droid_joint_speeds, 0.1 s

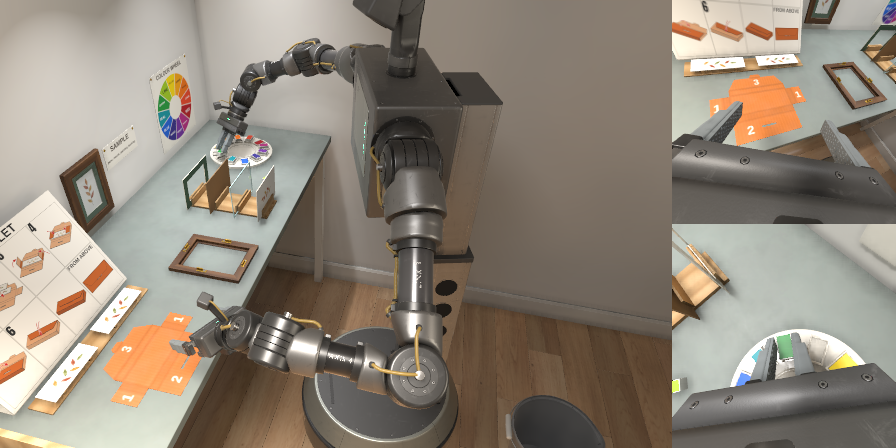R joints 61 67 -85 57 -40 30 -135, 555 -589 61, 45 40 -80, 67 -74 0, 21. L joints 0 56 -3 114 -48 -6 -126, 497 342 141, 61 -58 -54, -70 -72 -2, 110. Torso joints 792. Base. Camera 288 1065 961, -8 -79 -61, -100 8 3

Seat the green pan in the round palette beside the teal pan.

[-0.01, -0.03, -0.01, -0.06, 0.01, 0.03, -0.02, 0.86, 0.00, 0.00, 0.00, 0.00, 0.00, 0.00, 0.00, 0.00, 0.000, 0.000, 0.000, 0.00]
